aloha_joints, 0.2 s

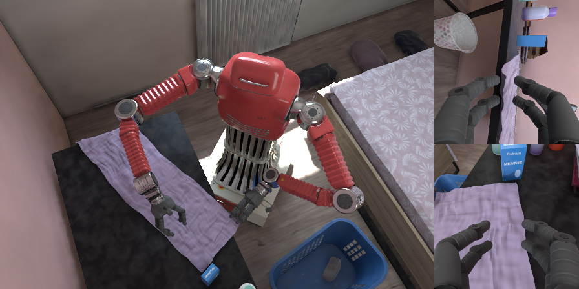R joints 93 38 -81 87 99 -57 66, 661 -73 831, 23 59 -78, 93 -36 0, 48, tips 19 -32 147, 18 32 147, -18 32 147, -18 -32 147. L joints 85 50 -123 136 -32 -75 -72, 505 124 756, 92 -31 -24, 23 -8 97, 21, tips 18 18 146, 18 -18 147, -18 -18 146, -18 18 146. Torso joints 268. Camera 992 244 2355, -43 -19 -88, -43 90 2
[1.487, 0.868, -2.142, 2.377, -0.564, -1.307, -1.258, 0.16, 0.018, 0.018, 0.146, 0.018, -0.018, 0.147, -0.018, -0.018, 0.146, -0.018, 0.018, 0.146, 1.630, 0.660, -1.418, 1.517, 1.720, -0.998, 1.147, 0.38, 0.019, -0.032, 0.147, 0.018, 0.032, 0.147, -0.018, 0.032, 0.147, -0.018, -0.032, 0.147, 0.268]

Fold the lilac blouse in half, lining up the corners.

[1.486, 0.868, -2.142, 2.377, -0.564, -1.306, -1.258, 0.16, 0.019, 0.019, 0.146, 0.018, -0.018, 0.146, -0.018, -0.019, 0.146, -0.018, 0.019, 0.146, 1.612, 0.567, -1.424, 1.455, 1.684, -0.940, 1.178, 0.38, 0.019, -0.032, 0.147, 0.018, 0.032, 0.147, -0.018, 0.032, 0.147, -0.018, -0.032, 0.147, 0.268]
